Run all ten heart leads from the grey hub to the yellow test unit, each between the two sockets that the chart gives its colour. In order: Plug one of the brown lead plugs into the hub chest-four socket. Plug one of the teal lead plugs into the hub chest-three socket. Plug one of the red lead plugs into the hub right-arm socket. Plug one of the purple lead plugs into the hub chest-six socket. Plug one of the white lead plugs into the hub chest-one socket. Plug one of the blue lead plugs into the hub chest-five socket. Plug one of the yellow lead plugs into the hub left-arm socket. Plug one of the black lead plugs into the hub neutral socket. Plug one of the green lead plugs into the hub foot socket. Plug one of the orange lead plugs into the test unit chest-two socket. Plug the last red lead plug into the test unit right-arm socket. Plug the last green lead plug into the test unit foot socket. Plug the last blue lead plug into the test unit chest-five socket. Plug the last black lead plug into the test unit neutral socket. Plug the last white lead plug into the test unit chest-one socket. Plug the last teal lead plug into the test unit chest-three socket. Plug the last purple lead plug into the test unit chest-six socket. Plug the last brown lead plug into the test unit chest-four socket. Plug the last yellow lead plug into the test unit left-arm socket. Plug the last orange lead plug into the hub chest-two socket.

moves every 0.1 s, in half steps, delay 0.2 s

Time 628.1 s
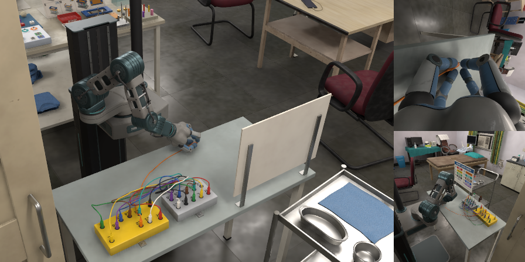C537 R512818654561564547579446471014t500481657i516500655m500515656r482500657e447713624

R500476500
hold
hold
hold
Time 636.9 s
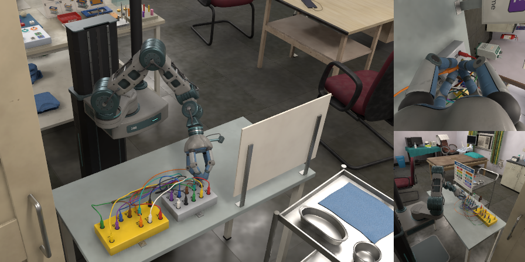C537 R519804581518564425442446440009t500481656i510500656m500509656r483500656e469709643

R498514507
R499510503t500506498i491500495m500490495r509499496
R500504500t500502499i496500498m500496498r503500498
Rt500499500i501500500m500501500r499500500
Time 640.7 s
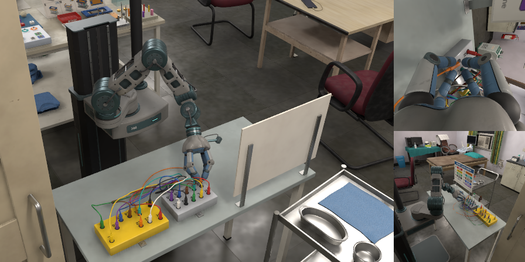C537 R518808585518564425442446440023t500478657i520500656m500520657r479500657e470711645

Rt500502499i497500499m500497498r503500498
Rt500502498i496500498m500496497r505500497
hold
R500502500t500504499i496500499m500495499r506500498
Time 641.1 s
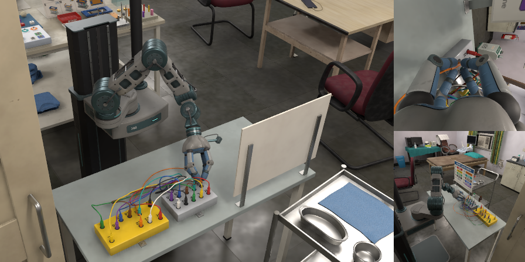C537 R518808585518564425442446440015t500482658i517500657m500516657r481500658e470711645

Rt500504499
hold
Ri498500499
hold
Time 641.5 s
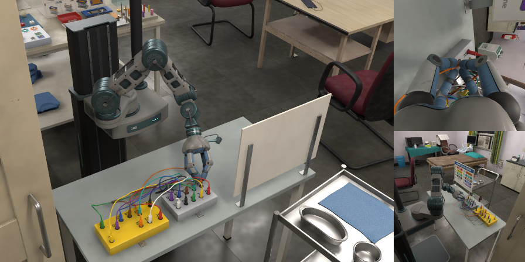C537 R518808585518564425442446440010t500482657i513500656m500511655r483500657e470711645

Rr506500498
Rm500498499
hold
hold
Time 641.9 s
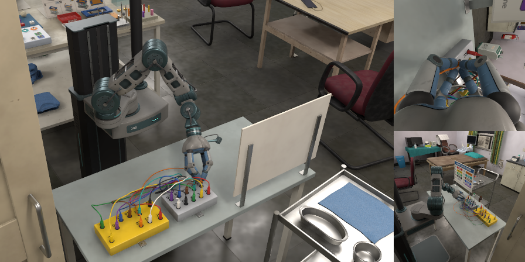C537 R518808585518564425442446440010t500482657i513500655m500511656r483500657e470711645

R499500503t500504498i497500499m500497498r507500497
R498500505t500505498
R497500508
R498500507
hold
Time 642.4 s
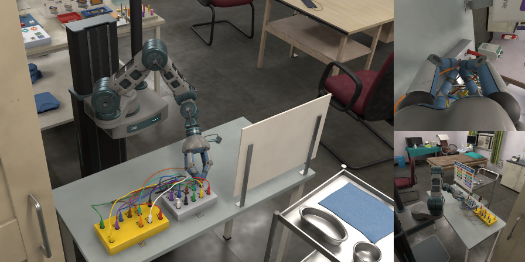C537 R518808586518564425442446440009t500482657i512500655m500510655r483500657e470711646

hold
R500500500
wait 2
Rt500503498i498500499m500499499r506500497
Rt500500499i504500500m500505500r501500498
Rt500496500i509500502m500511502r495500500
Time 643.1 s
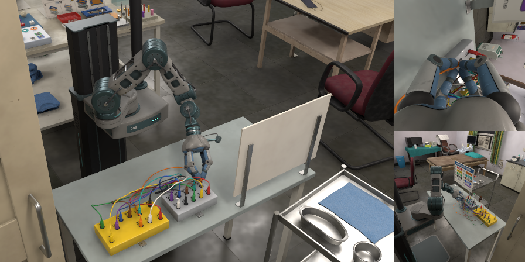C537 R518808587518564425442446440009t500482657i512500655m500510655r483500657e470711646

Rt500495500i511500502m500512502r494500500
Rt500495501m500509502r494500501
Rr495500501
R499504503t500499500
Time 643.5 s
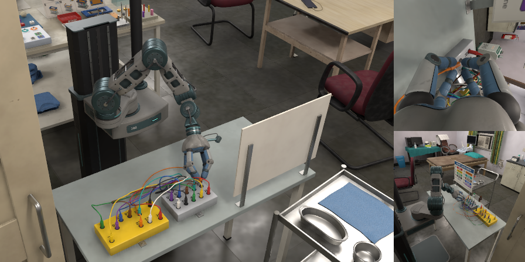C537 R518808587518564425442446440024t500478657i521500657m500521657r479500657e470711646

R498512507r495500501
R498516511t500505500i495500500m500495500r502500501e501514508
R501518513502500499500
R500512506t500505500i495500500
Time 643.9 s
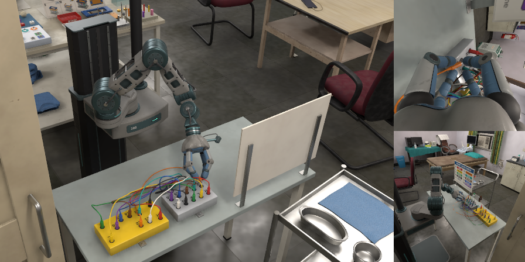C537 R517809587518564425441445440028t500476657i524500658m500523657r482500655e470711647

Rt500506500i495500500m500495500r504500501
Rt500505500i495500500m500495500r504500500
Rt500501500i495500500m500495500r505500500
Ri494500500m500495500r500500499
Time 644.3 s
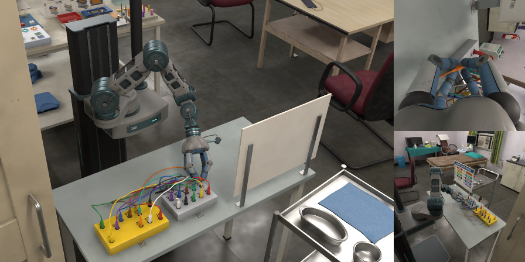C537 R517811589518564425441446440015t500483658i517500658m500517657r482500658e471713648

Rt500503499i498500499m500499499r503500499
Rt500508497i494500496m500494497r508500496
Rt500510496i490500494m500490494r513500494
hold
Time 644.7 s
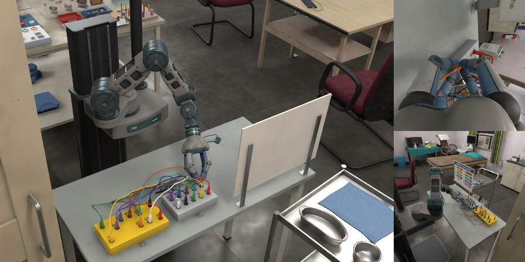C537 R517811589518564425441446440012t500484658i514500658m500514658r482500658e471713648

hold
hold
R498500501
R499498503
R498496505
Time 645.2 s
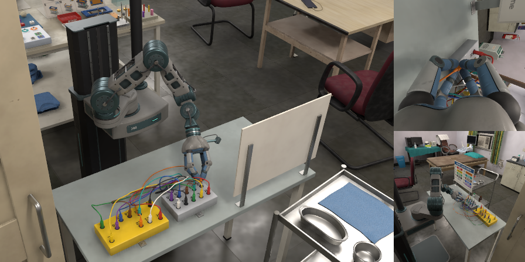C537 R517811589518564425441446440009t500485658i513500657m500513657r484500657e471713648

R497490508
R497482510
R498470507
R500462506
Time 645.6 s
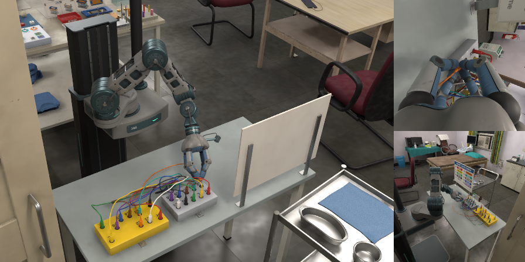C537 R517810590518564425441446440008t500485658i512500656m500512656r484500657e470712648

R500472504
Ri493499496m499492496
hold
hold
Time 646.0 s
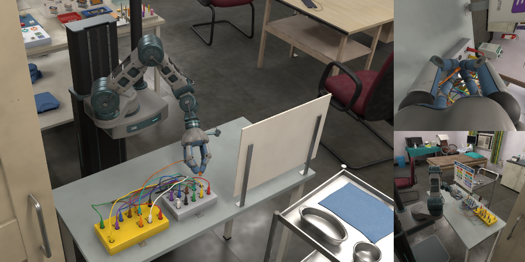C537 R517804591518564425441446440008t500485658i512500656m500512656r484500657e466708649

R499490498509506495500t500512493i487499493m499486492r517499490
R501480497521512488500t500517490i479499488m499478487r525499485
R499472496530518482500t500518489i477499486m499476485r527499483
R500468494534522478500t500519489i476499485m499475484r528499482
R502468493538524477500t500518490i478499486m499477485r527499483
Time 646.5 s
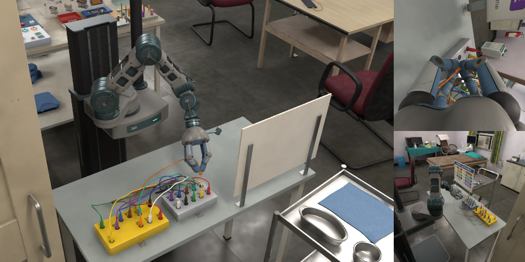C537 R517802591518568429437453439007t500486657i511500656m500512656r485500657e463706647

R500470489541526478500t500519489i477499485m499476484r528499482
R499472487540528480500t500521487i472500480m500472480r531500479
R501472487540528482500t500523486i470500477m500469477r534500476
R501476487539528485500
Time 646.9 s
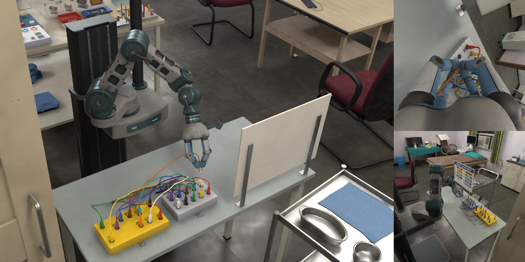C537 R517796590519582446421480442006t500486657i511500656m500511656r485500657e452700640

R502478482540530487500t500523485i470500477
R502484478541532489500
R505490474541532489500
R505500474539532491500
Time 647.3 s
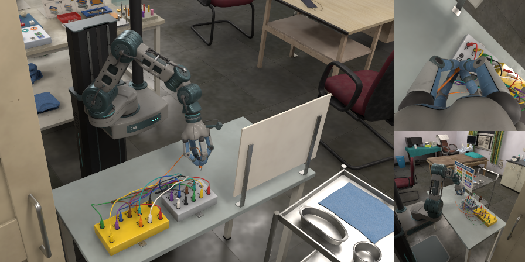C537 R517791588520592466409504458005t500487657i510500655m500511656r485500657e446698635

R505508474540532493500
R506518476539532496500
R505524479540532498500
R504530483540532499500
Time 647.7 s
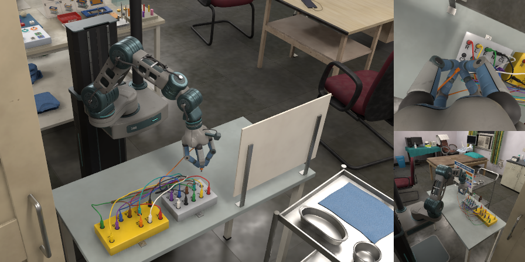C537 R518790584521597488403519484005t500487656i510500655m500511656r485500657e447701625

R505534485539532500500
R508540486528522500500
R508542488515510499500
R506530493t500520487i473500480m500472480r531500479
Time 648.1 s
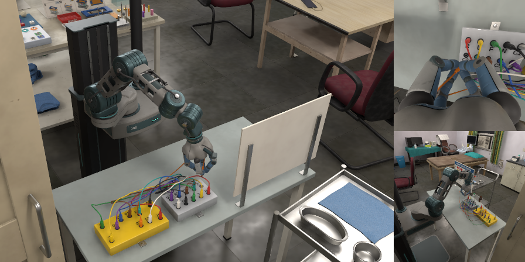C537 R519796580521597511403520513005t500487656i510500655m500511656r485500657e452707613

Rt500516491i479500486m500478486r525500485
R499504498
R500502500500502500500
R500500500
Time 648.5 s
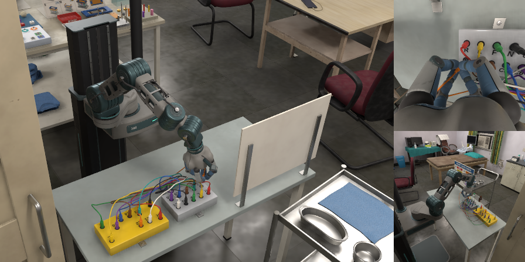C537 R520802579522596516404519518005t500487656i510500656m500511656r485500657e454711608

hold
hold
R497512497t500519489i476500483m500475483r528500482
R494520496i475500482m500474482r529500481e498512494
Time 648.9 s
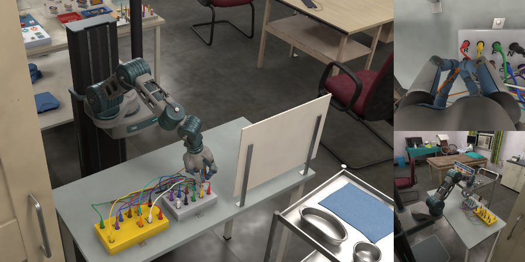C537 R520802579522596516404519519006t500486657i510500656m500511656r485500657e454711608

R494522496e498514494
R497518497
R496516495
R493514494t500522486i471500479m500470478r533500477
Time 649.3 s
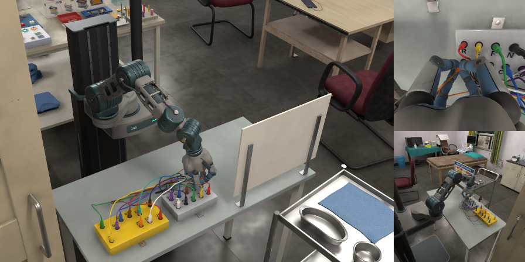C537 R519805578522596515404519519005t500487657i510500655m500511656r485500657e454713608

R493518494t500524484i468500475m500467474r536500473
R496522495t500527482i465500471m500464470r539500469
R497528497
R497530499m500465471
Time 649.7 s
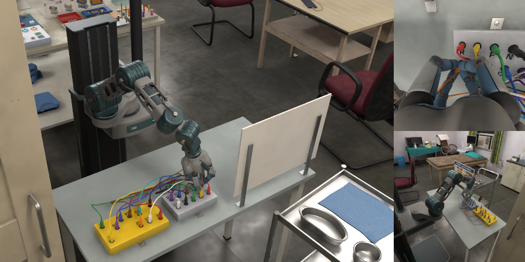C537 R519806578523596515404520518005t500487656i510500655m500511656r485500657e454713607

R499528498
hold
hold
R500512500t500524484i469500475m500468475r536500473
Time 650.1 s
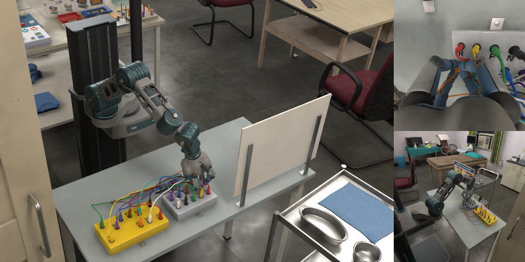C537 R519808577523596515404520519004t500487656i509500655m500510655r485500657e454714607

R500502500t500512493i484500489m500483489r521500487
R500498500t500498500i504500500m500503500r502500498
R500494500t500492501i512500502m500511502r493500501
R500482500498500501500t500481501i523500502m500522502r483500501
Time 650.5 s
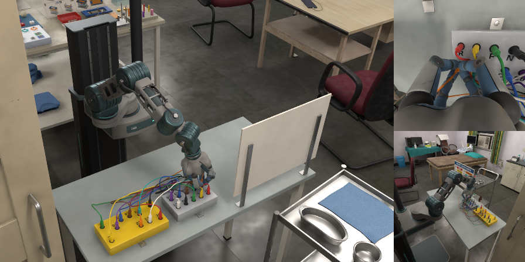C537 R519808577522596515404520519005t500486656i510500655m500511655r485500657e454714607

R500470500496500500500t500482500i525500502m500523501r481500500
R500458500487500501500t500491500i522500502m500512501r489500500
R498448501480502503500t500499500i516500501m500502500r497500500
R500438504470504505500r501500500
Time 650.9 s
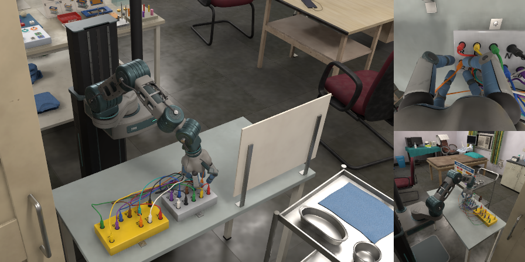C537 R519804578522597514404520518040t500470657i526500656m500529657r472500657e454712608

R502432506465504505500t500501500i501500500
R502428506463504504500t500501500i495500500r501500500
R501428508467504504500t500492500i499500500m500508500r491500500
R506428532479502506500t500480500i513500500m500520500r479500500
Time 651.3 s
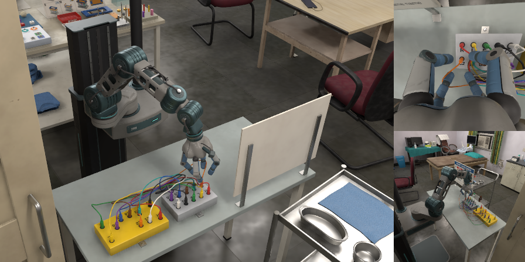C537 R519792577520598495404521517043t500469657i541500657m500531657r469500657e450704619

R514428559t500478500i517500500m500522500r478500500
R521434588
R525442608500500504500
R526450618
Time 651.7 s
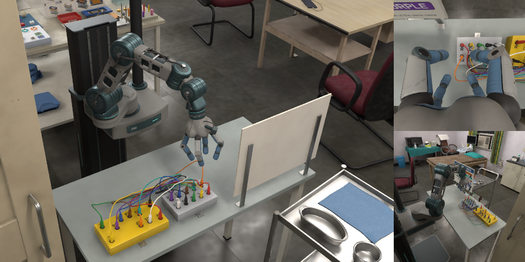C537 R520777583518596479403521515076t500452658i548500658m500546658r453500658e447697630

R528456622501500504500
R529460624501500504500
R528462622
R524470602
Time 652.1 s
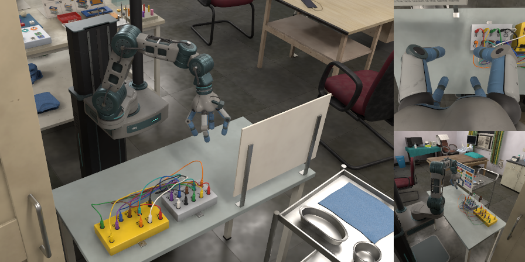C537 R525766606516596479403520515089t500446657i554500657m500554657r446500657e446694638

R515480573502500499500
R507490540
hold
hold
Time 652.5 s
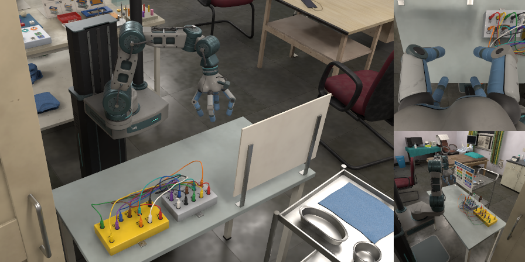C537 R530760627516597479403519515089t500446657i554500657m500554657r446500657e450693643

hold
hold
hold
hold
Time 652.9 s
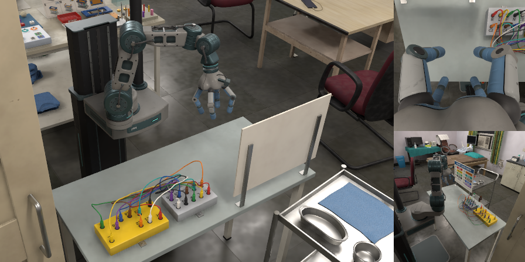C537 R530759629516597480403519515089t500446657i554500657m500554657r446500657e450693643

hold
hold
hold
hold
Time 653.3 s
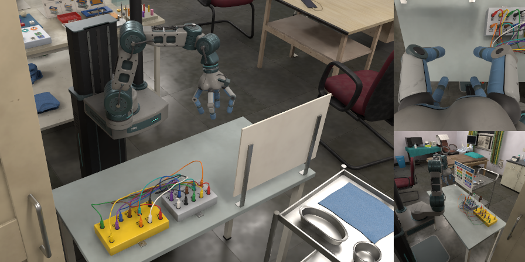C537 R530759629516597480403519515089t500446657i554500657m500554657r446500657e450693643

hold
hold
hold
hold
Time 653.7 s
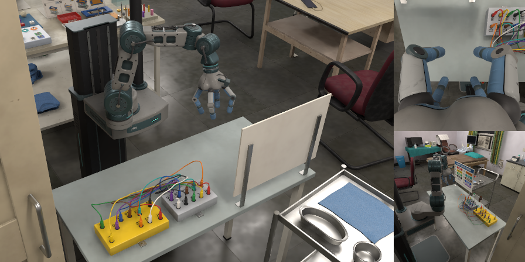C537 R530759629516597480403519515089t500446657i554500657m500554657r446500657e450693643

done
